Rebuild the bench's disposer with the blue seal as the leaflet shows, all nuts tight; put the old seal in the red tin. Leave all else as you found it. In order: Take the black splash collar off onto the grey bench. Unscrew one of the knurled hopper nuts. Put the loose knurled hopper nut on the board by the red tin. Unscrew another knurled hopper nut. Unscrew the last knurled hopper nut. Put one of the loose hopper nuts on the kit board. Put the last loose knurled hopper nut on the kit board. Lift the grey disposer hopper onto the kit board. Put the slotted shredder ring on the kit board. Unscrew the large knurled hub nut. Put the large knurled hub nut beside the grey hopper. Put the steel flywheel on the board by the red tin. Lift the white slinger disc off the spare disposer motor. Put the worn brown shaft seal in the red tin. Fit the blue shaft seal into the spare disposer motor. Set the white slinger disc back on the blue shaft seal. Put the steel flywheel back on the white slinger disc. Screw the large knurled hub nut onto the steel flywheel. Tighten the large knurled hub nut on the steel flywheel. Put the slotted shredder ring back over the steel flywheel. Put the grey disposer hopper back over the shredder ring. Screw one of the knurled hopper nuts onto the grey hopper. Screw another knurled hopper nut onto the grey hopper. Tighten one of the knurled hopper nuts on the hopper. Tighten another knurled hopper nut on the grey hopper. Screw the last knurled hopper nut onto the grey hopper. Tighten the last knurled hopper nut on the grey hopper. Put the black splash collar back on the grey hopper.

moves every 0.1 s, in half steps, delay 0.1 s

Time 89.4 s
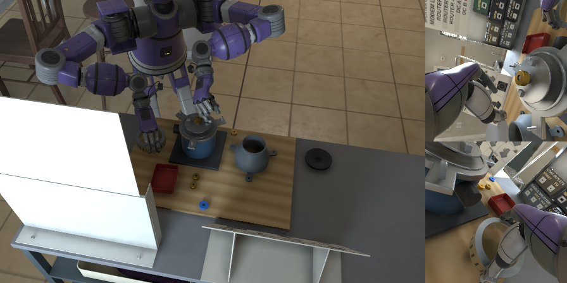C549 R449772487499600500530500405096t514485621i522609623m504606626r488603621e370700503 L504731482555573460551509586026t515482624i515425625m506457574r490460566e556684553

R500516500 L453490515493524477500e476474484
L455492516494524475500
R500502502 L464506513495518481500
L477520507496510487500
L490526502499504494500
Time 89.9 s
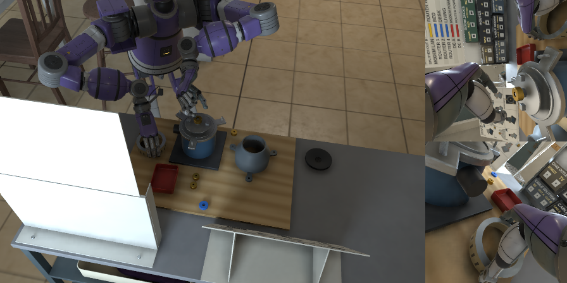C549 R449775486500600500530500405096t514485621i521609623m504606626r488603621e371701503 L493730485559558444568501574026t515482624i515425625m506457574r490460566e550681549

Rt499513502i499486503 L498522502500502498500
L500514502
hold
Ri499489503m501487501r500493502
hold
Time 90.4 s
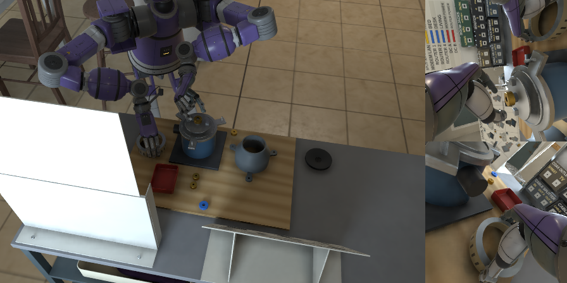C549 R449775486499600500530500405096t514486621i521607623m504606626r487604622e371701503 L492734485560557444569500573026t515482624i515425625m506457574r490460566e550683548

R500502500t499510502i499491503m501489501r500494502
Rt500504501i500496501m501495500r500498500 L500506500
R500500500t500501500i500499500m500501500r500501499 L500516502
Rt500499499i500501499m500501499r500501500 L498522502
Rt500499499i500501499m500502499r500502500 L498524500
R500492500t500498499i500502499m500502499r500502500 L500518500
R500484500t500497499i500504498m500504498r500504499 L500512500
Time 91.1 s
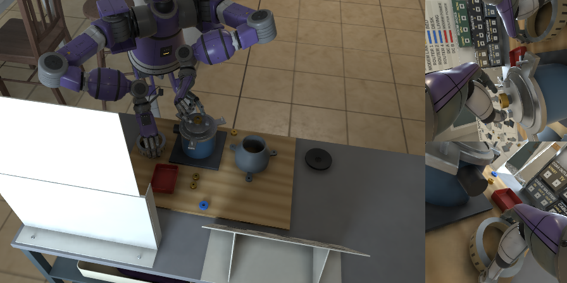C549 R449775486499600500530500405096t514484620i521609621m504609624r487606621e371701503 L492739486560557444569500573026t515482624i515425625m506457574r490460566e549686546

R500476500t499497499i500503498m500503498 L500508500
R500470500t500498499i500502499m500506496r500507496
R500464500t501498499i500502499r500508495
R500460500t501498499i500502499e493476505
R500472500i500502499
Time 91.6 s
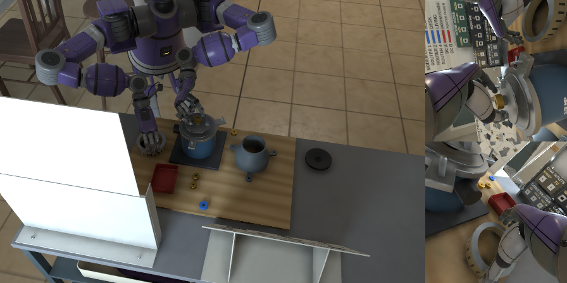C549 R449768487500600499530500405096t515480618i521613619m504615620r487615617e369697505 L492740486560557444569500573026t515482624i515425625m506457574r490460566e549687546

R500488500t500498500
Rt500499500i500501500
hold
Lt500498500i500502500
R479496489500494500500 Lt500495500i500505500
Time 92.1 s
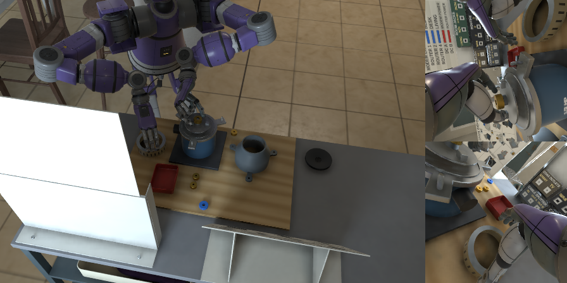C549 R449765486499600500531500405096t515479618i521615618m504616620r487617616e369696505 L492740486560557444569500573025t515481624i515426625m506457574r490460566e549687546

R453492475500488500500 Lt500495500
R429488463500484500500 Lt500495500i500505500
R414486455500480500500 Lt500496500i500505500
R408484452500478498500 Lt500496500i500505500
R410484452500480498500 Lt500496500i500505500
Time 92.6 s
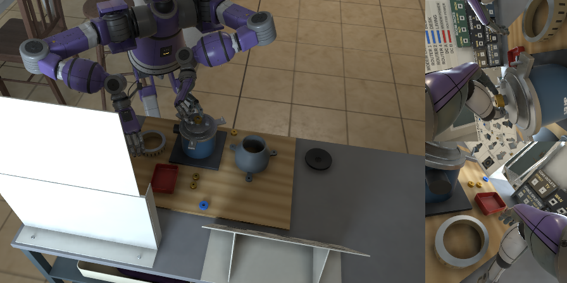C549 R430762476500600500545500411096t515479618i521615618m504616620r487617616e349700524 L492740486560557443569500573015t515475624i516433626m506457574r490460566e549687546

R427486461500484500500 Lt500501500i500505500
R442488469500486502500 L500500500t500495499i500505499
R466494483500490502500 Lt502474491i504525490m500500498r500500498
Lt505456479i508540477m500500497r500500497
R498500500500500500500 Lt507449471i510547469m500500497r500500497
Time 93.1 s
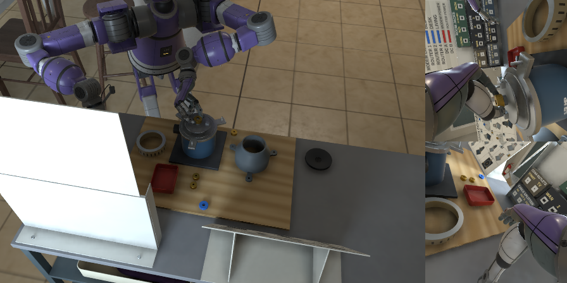C549 R417759470500600500554500416096t515479618i521615618m504616620r487617616e343703533 L492740486560557444569500573011t516472624i516436625m506457572r490460564e549687546

Lt507451472m500500497r500500497
Lt507451472i511547469m500500497r500500497
Li511548468m500500497r500500497
Lt506453473i511549468m500500497r500500497
hold
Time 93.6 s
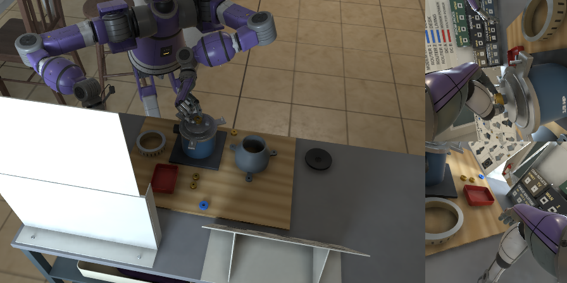C549 R418759470500600500554500416096t515479618i521615618m504616620r487617616e343703534 L492740486560557444568500573010t515470623i515434625m506456568r490460560e549687546

L496500497500488502500m500500497r500499497e482494487
L495500495500472502500
L493498493500464500500t507455473m500500497
R500502498 L493498493500464500500t508454473m500499498r500499499
L495498493500464500500
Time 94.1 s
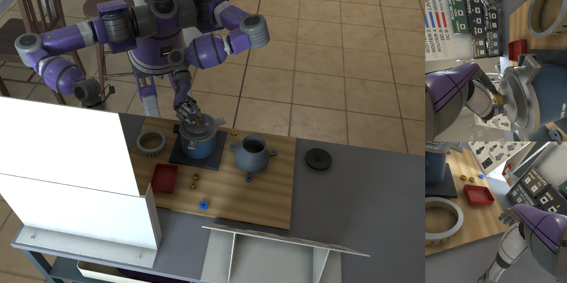C549 R418759470500600500554500416096t515479618i521615618m504616620r487617616e343703533 L492740486570558459550500586010t513471624i516435624m506456564r490459557e540688540

R500500500 L495498493500462498500t509452472i510547471m500499499r500499499
L495498493500460498500e442508471
L495498493500460500500
L497498493500460500500
L497498493500462500500e448502482
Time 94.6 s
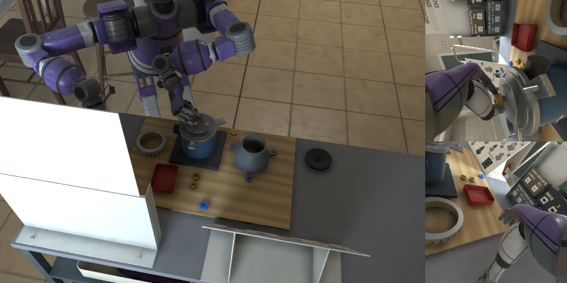C549 R418759470500600500554500416096t515479618i521615618m504616620r487617616e343703533 L492740485580558486518500598010t513470624i516435624m506455563r490458556e528691533

L497498491500462498500
L497498491500462498500
L497498495500474500500
Le486494498
hold
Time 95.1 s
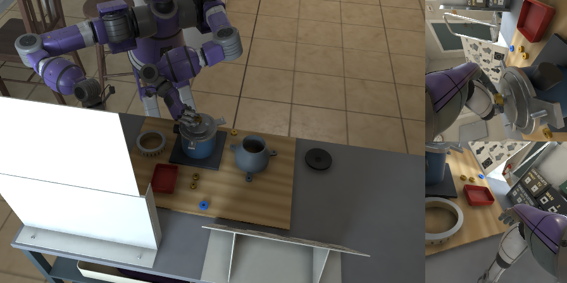C549 R418759470500600500554500416096t515479618i521615618m504616620r487617616e343703533 L491740485581558506492500600010t514470624i515435624m506455563r490458556e519692531

Lt510453471r500499500
hold
hold
hold
Rt500501501i498498502m500486501r500495502
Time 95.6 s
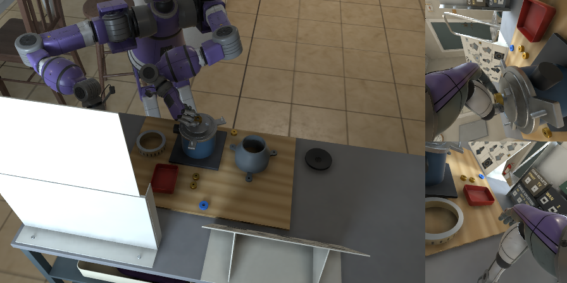C549 R418759470500600500554500416096t515479618i521615618m504616620r487617616e343703533 L492740485581558506492500600010t515469623i515434624m506455563r490457556e518691531

Rt500504503i496495504m500455494r500466503
Rt500508504i495492504m502437473r501433483
Rt500508504i496492503m502448460r502434456
Rm503474465r503462451
Ri499498501r502489472
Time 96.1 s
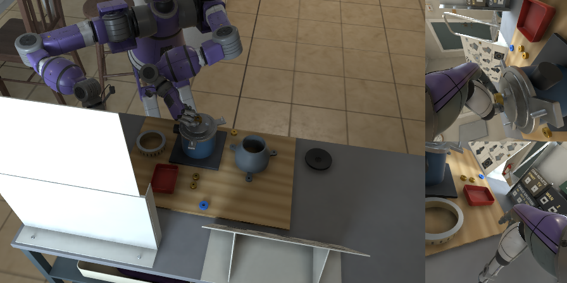C549 R418759470500600500554500416075t515486622i516606623m506546583r489541579e343703533 L492740485581558507492500600010t515469623i515434624m506455563r490457556e518691531

Rm500498493
Rm500499496r500500495
Rt500502501i500498501 Lt507459479i509544477
Rt500507502i500493502 Lt503481494i503520494
Rt500512501i500489501 Lt500501500i500499500
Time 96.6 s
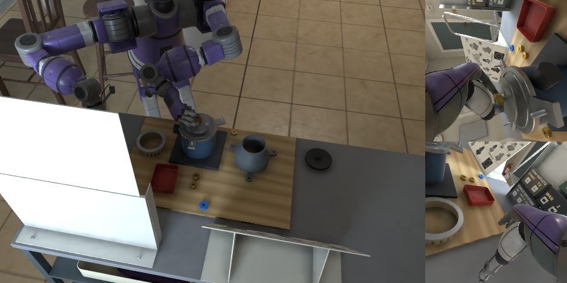C549 R418759470500600500554500416068t515490624i515603625m506543575r490540566e343703533 L491740485581558506492500600011t515470624i515434624m506455563r490457556e518691531

R500498500t500512501i500488501 L498498498
R500498500t500510498i500492498 Lt500500499i500497500
Rt500510501i500492501m500500499r500500499 L498490500t501500499i500498500
Rt500501500i499500500r501500500 L500482500t500503499i500496500m500500501
Rt500500499i500500498 L500470500t501510500i500492500m500501505r500502504
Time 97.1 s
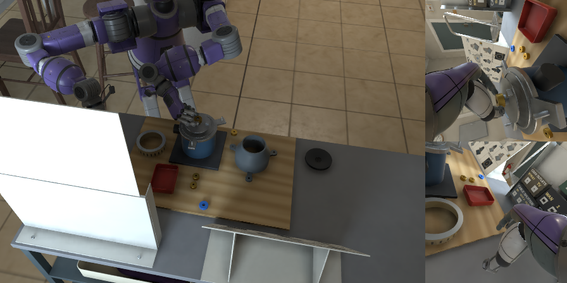C549 R418759470500600500554500416045t515506625i515588626m506543574r490540566e343703533 L491738485581558506492500600016t515473623i515430624m506455563r490457556e518690531

Rt501516499i501484499m500500498r500500499 L500462500t500509501i500494501m500500506r500503506e501466506
Rt500499500i500500499m501500500r499500500 L500470500t500505501i500497501m500500506r500503507
Rt499496499i500504499m500500501 Li500501501m500500506r500501506
Rt498492498r500500501 Li500502500m500501505
Lt500499500
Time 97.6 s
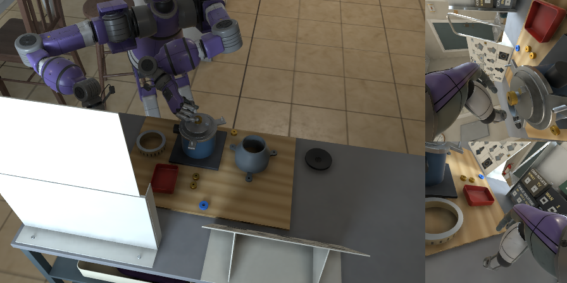C549 R418759470500600500554500416045t515506623i515588624m506543574r490540566e343703533 L491732485581558506492500600026t515481624i515425626m506456573r490460565e518685532

Lr500500501
Rt500499500 Lt500502501i500497501m500500503
Lt500510502i501487502m499497518
Lt500521501i502478501m498478541
Rt501500500 Lt500526499i506477499m498456546
Lt500521497i506482497m500447530
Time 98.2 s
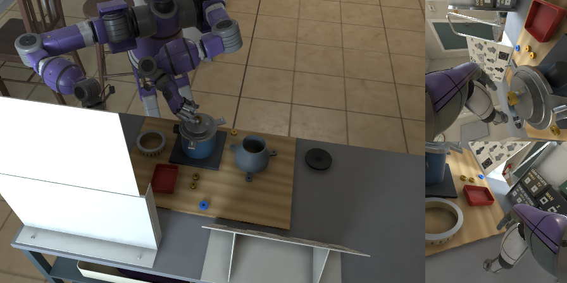C549 R418759470500600500554500416046t514505623i515589624m506543574r490540566e343703533 L491732485581558506492500600066t515501626i518404627m504437615r490460566e518685532

Li506490498m502458510
Lm502477501
hold
Rt500501499i500498497 L500498500t500499500i501504501m500501499
Rt500505494i500493489 L502494500499498506500t500493501i500511501m500509499
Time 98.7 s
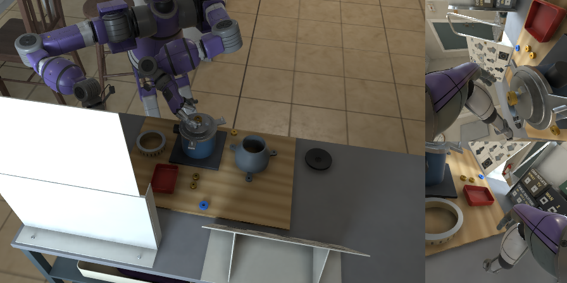C549 R418759470500600500554500416046t515505622i515588623m506543574r490540566e343703533 L491732485581558506492500600096t515512623i524395624m506395626r490460566e518685532

R500498500t501511485i501489485 L504490501498498516500t500488501i500515501m500511500
Rt501511486i501490488 L504488501496496526500t500485501i500512500m500513500e531490509
Rt501510490i501491494 L504488501495496534500t500487500i500512500m500512500e538480518
Rt499503500i500496498m500500499r500500499 L504490499495496536500t500487500i500512500m500512500e539472520
Rt500501499i500499500m501500500r500500499 L506492499494494538500t500486500i500512500m500512500e541466524
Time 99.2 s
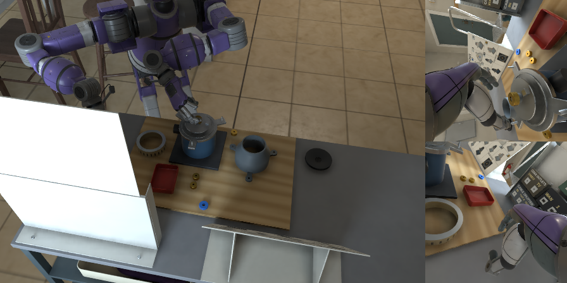C549 R418759470500600500554500416024t516519607i517573607m506543574r490540566e343703533 L491730485567574506489501599066t515494624i524415625m506412625r490460566e526682535

Rt500503498i500496499 L506492501495494536500t500488500i500505500m500511500e539466526
Rt501515494i502486495m500500498r500501498 L508490501495494536500t500497500i500505500m500505500e549486525
Rt501502499i500499500m499500500r500500501 L508492501494496538500t500498500m500504500e549506522
Rr500500501 L508494501494496538500t500499500i500502500
Rt500494502m500500501 L508494501494494538500t501484497i499508499m500508498r500500498
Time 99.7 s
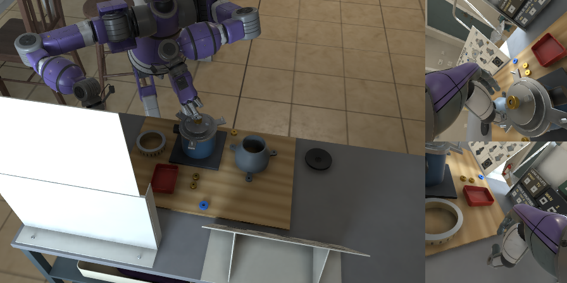C549 R418759470500600500554500416016t517524605i517569607m506543574r490540566e343703533 L492729485535594504484502599042t515483624i524425625m506425625r490460566e539679541

L506492501495494536500t500498500i500501500m500501500r500500501
L506494501495496536500i500499500r500500501
L508496501495496536500e547534523
L508508501496496528500e537538520
L504524501497498518500m500499500
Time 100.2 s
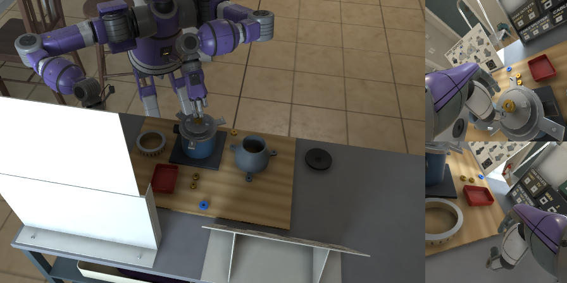C549 R418759470500600500554500416020t517522606i517571607m506543574r490540566e343703533 L493728485504600501479500598039t515480624i523426625m506426625r490460566e551687547

L500528498499498510500
L500526500
L500514500
hold
hold
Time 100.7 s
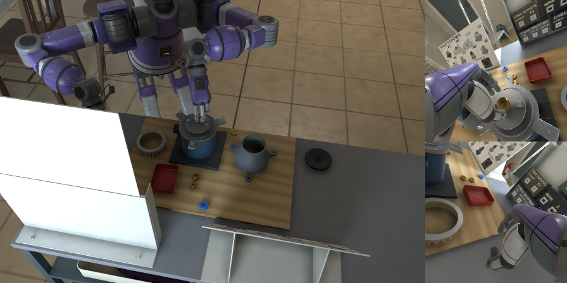C549 R418759470500600500554500416020t517522606i517571607m506543574r490540566e343703533 L493733485500600500478500598040t515480624i523426625m506425625r490460566e553691548

L500508500t500498500i500501500m500501500
L498516500500502498500t501495500i500502500m500502500
L500522500t502478495i499510498m500510497r500500498
L500522500500500500500t500498500i500503500m500503500r500500499
L500518500t501486496i500508498m500507498r500500499
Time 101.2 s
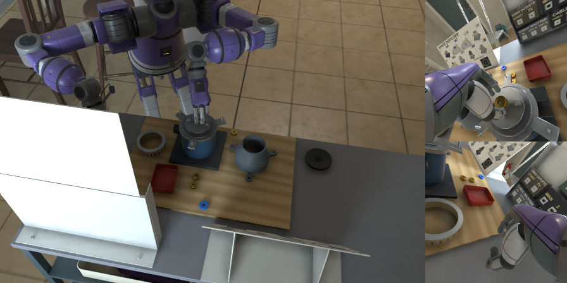C549 R418759470500600500554500416020t517522606i517571607m506543574r490540566e343703533 L493737485500600500479500598021t516468623i523432624m506432624r490460565e553693548

L496516501t499511502i501497501m500497502r500500501
L469514505t499512502m500498501
L446512512t500515503i500496501m500497501
L472504512t500506501m500501500e485492490
L522498513t501499500
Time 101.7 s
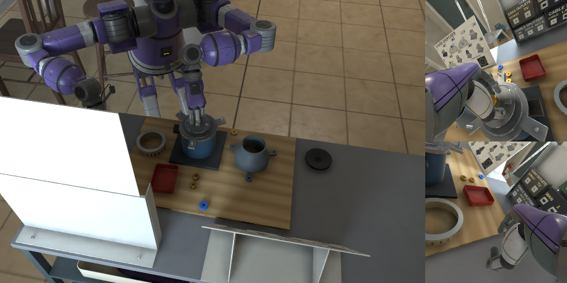C549 R418759469500600500554500416020t517522606i517571607m506543574r490540566e343703533 L485739486500600500479500598036t515480625i524430625m506428625r490460566e549694545

L552498516
L564502520t500497500m499505499
L551502526m499511498
L537500522i498509499m500507498
L523500481i498512499m500501499
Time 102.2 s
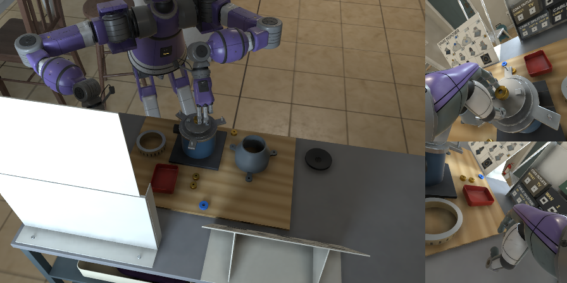C549 R418759470500600500554500416020t517522606i517571607m506543574r490540566e343703533 L498739491500600500478500598034t515477625i524424626m506431625r490460566e559695553

L509500441i499510499m500499500
L486500447i500502500m500498501e470492471
L467500479i501498501
L459498492i501497500
L455498487t505499500i500498500
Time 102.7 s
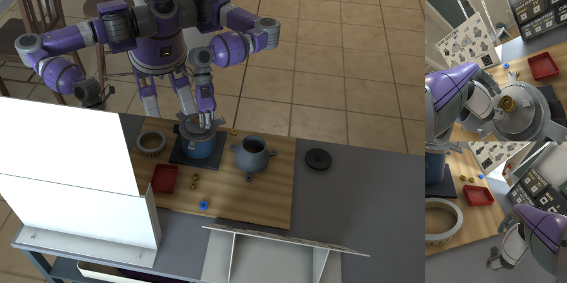C549 R418759470500600500554500416020t517522606i517571607m506543574r490540566e343703533 L495739482500600501478499598035t508480624i524430626m506430626r490460566e553694548

L459498478t509496500
L465500479t510491500
L469500516t506489499
L473500557t501496500
L502498551t498500500
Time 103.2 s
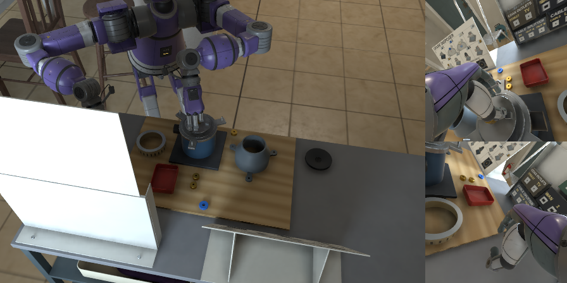C549 R417759469500600500554500416020t517522606i517571607m506543574r490540566e343703533 L486739482500600500479500598031t518475624i523430625m506430626r490460566e548694544

L535498525e534494527
L553500514
L564502518t499501500
L553502526m498510497
L541502522i498508499m499508498
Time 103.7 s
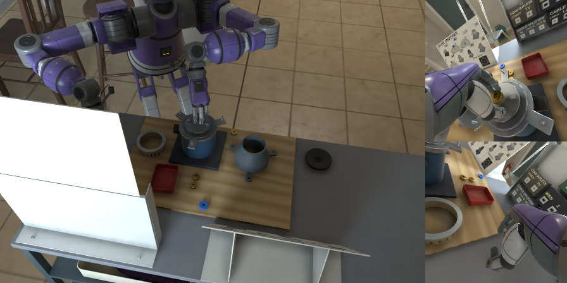C549 R417759469500600500554500416020t517522606i517571607m506543574r490540566e343703533 L495738489500600499479501598037t515476625i525421626m507427626r490460566e557694552

L523502481i498512499m500501500
L507500438i499508499
L486502447i500501500e470494471
L468502481i501498500m500499500
L460498494
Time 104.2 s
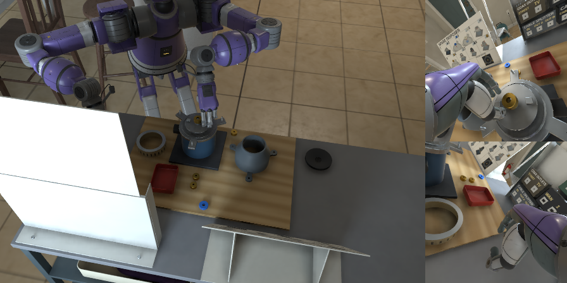C549 R418759469500600500554500416020t517522606i517571607m506543574r490540566e343703533 L497739482500600501478499598031t513477624i523432625m506430625r490460566e554694549

L455498487
L459500478t508496500
L465500479t509491499
L469500516t506489499
L474498555t501496500
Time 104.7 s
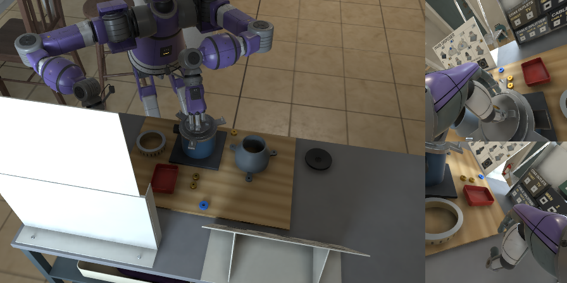C549 R417759469500600500554500416020t517522606i517571607m506543574r490540566e343703533 L487738479500600501478500598032t516477624i524430625m506430625r490460566e547694543

L502498551t499500500e518492515
L533500525t498502500
L553502514t498502500
L564502520
L553502526m498510498
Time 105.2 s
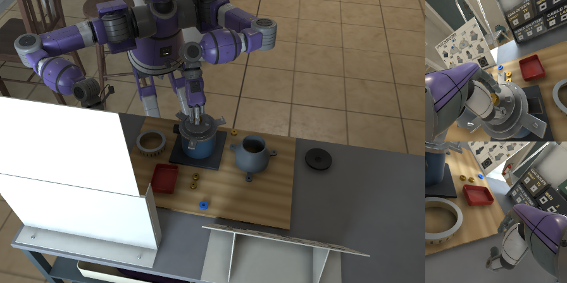C549 R417759469500600500554500416020t517522606i517571607m506543574r490540566e343703533 L493738488500600499479501598038t515476624i526422626m507425626r490460566e555694550

L541502522i497508499m499508498
L523502481i497513499m500501500
L507500438i498510499e481496481
L488500446i500501500
L469500479m500499500
